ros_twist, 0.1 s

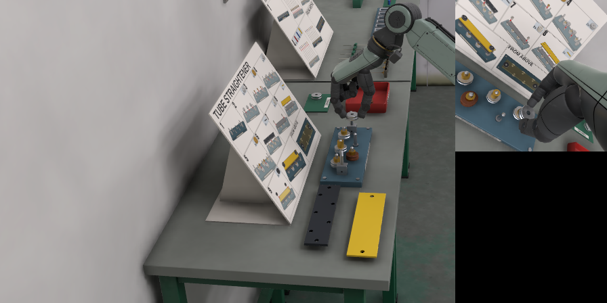R 536 -74 944, 0 0 -100, 99 17 0, 13, tips 19 34 148, 20 78 150, 8 54 76, -14 51 67. Base. Camera 35 1573 1749, 41 -79 -46, -91 -41 -11

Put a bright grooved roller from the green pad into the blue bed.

twist: {linear: {x: -0.037, y: 0.091, z: -0.052}, angular: {x: 0.00, y: 0.00, z: 0.00}}
gripper: {position: 0.000}
thumb: {thumb_x: 0.000, thumb_y: 0.000, thumb_z: 0.000}
index: {index_x: 0.000, index_y: 0.000, index_z: 0.000}
middle: {middle_x: 0.000, middle_y: 0.000, middle_z: 0.000}
ring: {ring_x: 0.000, ring_y: 0.000, ring_z: 0.000}
cmd_vel: {linear: {x: 0.000, y: 0.000}, angular: {z: 0.00}}
